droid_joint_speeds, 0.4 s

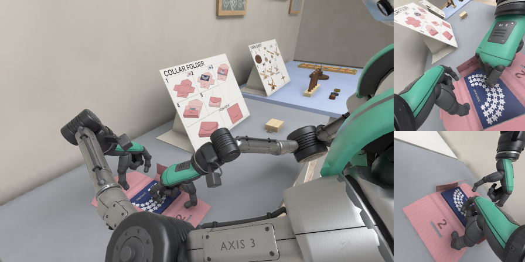R joints 42 12 -61 106 11 -75 38, 457 106 829, 10 5 -99, 86 49 11, 37, tips 15 11 113, 15 82 114, 6 44 74, -10 41 66, -22 39 60. L joints 63 25 -41 65 82 -87 -58, 575 118 872, -9 -2 -100, -11 99 -1, 44, tips 15 -5 122, 15 -85 120, 7 -44 74, -10 -40 66, -21 -39 60. Torso joints 235. Base. Camera 134 457 1289, 51 -73 -46, -81 -58 1

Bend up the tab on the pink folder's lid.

[-0.01, 0.00, 0.00, 0.00, 0.00, 0.01, 0.00, 0.60, -0.003, 0.001, 0.000, 0.000, 0.000, 0.000, 0.000, 0.000, 0.000, 0.000, 0.000, 0.000, 0.000, 0.000, 0.000, 0.06, 0.05, -0.09, -0.01, -0.23, 0.32, 0.48, 0.79, 0.001, -0.026, -0.016, 0.002, 0.021, -0.011, 0.000, 0.000, -0.003, 0.000, 0.000, 0.000, 0.000, 0.000, 0.000, 0.003, 0.000, 0.000, 0.000]
